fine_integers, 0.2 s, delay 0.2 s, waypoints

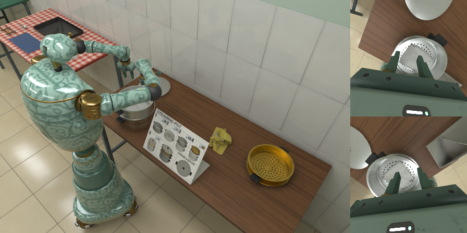R 501 -104 299, 9 -4 -100, -43 -90 0, 45. L 510 114 300, 8 2 -100, 41 -91 1, 45. Base. Camera -361 -1164 1462, 50 48 -72, 69 -73 -1
50132,-10444,29873,30365,-6897,1471,4460,51019,11360,29962,-30622,-6599,-1356,4490,0,0,0

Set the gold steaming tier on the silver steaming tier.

53456,-12519,31392,31148,-1675,2973,4460,54763,12816,31465,-31401,-420,-2922,4490,-3,-16,-3
